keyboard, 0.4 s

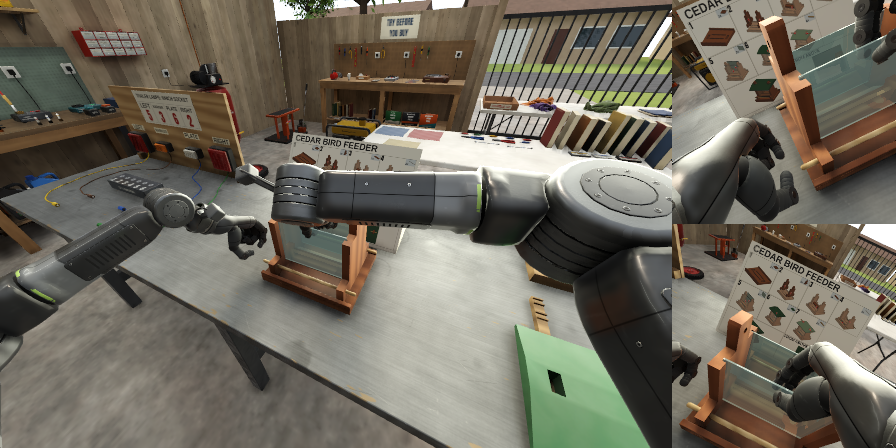R -64 326 403, -22 95 20, 40 -10 91, 0, tips 15 40 124, 24 54 125, 6 53 125, -11 43 56, -22 42 50. L -214 422 438, 28 95 -14, -44 0 -90, 8, tips 18 -30 106, 18 -63 108, 7 -43 74, -10 -40 66, -22 -39 59. Base. Head 11 31. Camera 490, -1 61 80, 100 2 0

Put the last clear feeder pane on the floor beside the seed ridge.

R> f5 thumb -1 -17 7 index 1 8 3 middle 0 10 4
